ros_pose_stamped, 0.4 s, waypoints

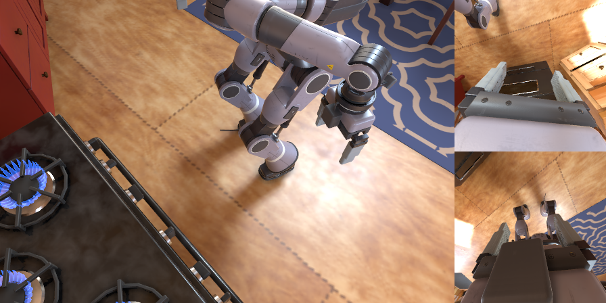R 341 8 1027, 0 0 -100, 0 -100 0, 94. L 160 583 1008, 0 0 -100, 0 100 0, 94. Camera 525 895 1640, -19 -49 -85, -94 35 0
right_pose: {position: {x: 0.3414, y: 0.0082, z: 1.0266}, orientation: {x: -1.000, y: 0.000, z: 0.000, w: 0.000}}
right_gripper: {position: 0.0940}
left_pose: {position: {x: 0.1601, y: 0.5827, z: 1.0079}, orientation: {x: 0.000, y: 1.000, z: 0.001, w: 0.001}}
left_gripper: {position: 0.0940}

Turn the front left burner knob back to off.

left_pose: {position: {x: 0.1699, y: 0.5915, z: 1.0008}, orientation: {x: -0.013, y: 0.999, z: 0.030, w: -0.026}}
left_gripper: {position: 0.0600}
